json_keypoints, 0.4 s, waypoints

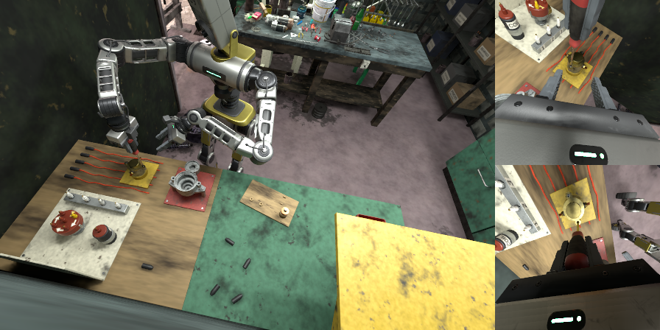R 525 -123 236, 0 0 -100, -98 -20 0, 29. L 443 -60 217, 53 -58 -61, -74 -67 0, 56. Base. Camera 835 490 996, -52 -19 -83, -47 88 9
{"right": {"points": [525.4, -123.1, 356.0, 549.4, -118.6, 235.9, 501.1, -128.3, 236.0]}, "left": {"points": [378.7, 10.5, 290.3, 414.9, -85.0, 216.8, 470.7, -34.1, 217.0]}, "base": [0.0, 0.0, 0.000]}

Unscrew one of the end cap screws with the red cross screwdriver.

{"right": {"points": [525.4, -122.5, 353.9, 542.9, -113.0, 234.0, 508.2, -131.4, 233.9]}, "left": {"points": [379.0, 10.5, 290.1, 415.2, -84.9, 216.6, 471.0, -34.0, 216.7]}}
